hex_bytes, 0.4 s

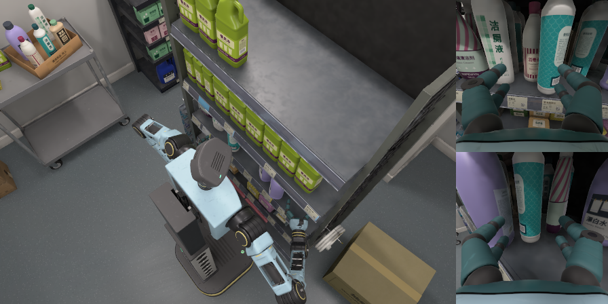R 295 1559 552, 10 0 100, 100 0 -10, 82, tips 19 -49 131, 19 49 131, -19 49 131, -19 -49 131. L -124 1551 886, 69 1 72, 72 0 -69, 78, tips 19 47 131, 19 -47 132, -19 -47 131, -19 48 131. Base. Camera 1655, -3 88 48, 100 3 0

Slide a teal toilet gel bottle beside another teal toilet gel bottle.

7FE81C91880F80080043F8008008008008008008008008008008008008008008008008008004BF800800800800800800800800800800800800800800800
